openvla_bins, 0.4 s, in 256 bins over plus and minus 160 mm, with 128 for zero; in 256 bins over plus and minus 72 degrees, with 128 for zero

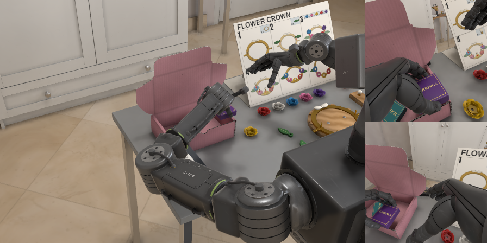R 244 -139 1458, -58 78 25, -46 -56 69, 81, tips 12 -11 103, 17 89 104, 3 89 105, -11 90 102, -23 88 86. L 133 -42 1465, 39 51 77, 44 63 -64, 53, tips 13 -8 105, 18 -73 106, 3 -73 105, -11 -73 102, -23 -70 92. Base. Camera 1007, 1 -78 -63

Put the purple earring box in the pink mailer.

128 128 128 128 128 128 255 128 128 128 128 128 128 128 128 128 128 128 128 128 128 128 109 118 146 128 127 127 122 127 128 127 128 128 128 128 128 128 128 128 128 128 128 128 128 128 128
